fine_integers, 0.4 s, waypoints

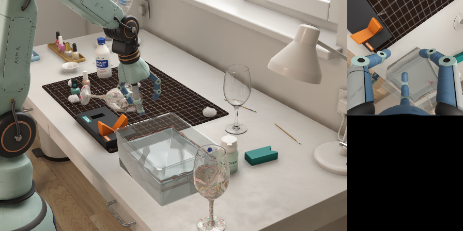R 387 92 159, 21 3 -98, 47 -88 7, 71, tips 0 -44 146, 38 22 147, -38 21 147. Base. Camera -274 -1229 878, 45 77 -46, 86 -52 -3
38731,9198,15901,30112,7581,3365,7096,0,-4352,14628,3750,2151,14653,-3810,2138,14663,0,0,0

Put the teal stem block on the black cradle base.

46737,-2809,18555,29500,6909,4697,7094,0,-4313,14624,3737,2161,14655,-3817,2153,14656,-8,-13,0
